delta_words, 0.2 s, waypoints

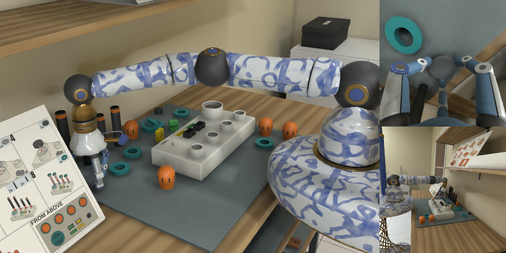R -266 585 872, 0 100 0, -48 0 -88, 51, tips 0 -33 146, 29 17 146, -29 17 146. Base. Camera 1433, -1 45 89, 100 2 0

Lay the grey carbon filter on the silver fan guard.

R right 16 up 40 away 17 tipaway 0 close 15t500510497i488493496m512493496 B501500500
